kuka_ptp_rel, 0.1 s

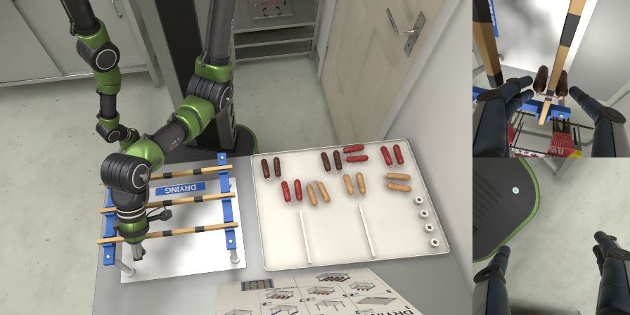R joints 38 -4 29 -2 -54 -2, 146 -273 482, 14 -10 -99, 81 -57 17, 126, tips 0 -75 146, 12 74 147, -12 74 147. L joints -17 22 94 -14 -80 -136, 628 44 973, 2 -25 -97, 92 39 -8, 56, tips 0 37 146, 12 -37 147, -12 -35 147. Torso joints 677. Base. Camera 845 383 1820, -48 -13 -87, -16 98 -6

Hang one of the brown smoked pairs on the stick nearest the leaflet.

L: GRIP(60.6)
